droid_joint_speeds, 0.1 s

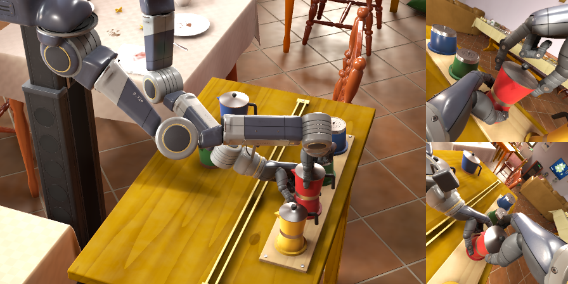R joints 2 61 -42 36 72 -80 -79, 588 0 126, 0 0 -100, -10 99 0, 64, tips 16 6 124, 24 85 125, 7 86 126, -10 43 55, -22 42 51. L joints -48 15 16 61 -77 -40 159, 586 2 43, 75 -46 -48, -52 -85 0, 57, tips 16 -9 124, 24 -79 125, 6 -82 125, -9 -40 58, -21 -40 53. Torso joints 643. Base. Camera 825 -1300 1159, -29 76 -59, 93 36 0

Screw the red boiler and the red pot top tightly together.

[0.38, -0.61, -0.15, 1.28, -0.99, 0.68, 2.20, 0.49, 0.000, 0.000, 0.000, 0.000, 0.000, 0.000, 0.000, 0.000, 0.000, 0.000, 0.000, 0.000, 0.000, 0.000, 0.000, 0.00, 0.00, 0.00, 0.00, 0.00, 0.01, 0.00, 0.56, 0.000, 0.000, 0.000, 0.000, 0.000, 0.000, 0.000, 0.000, 0.000, 0.000, 0.000, 0.000, -0.004, -0.010, -0.007, 0.000, 0.000, 0.000, 0.00]
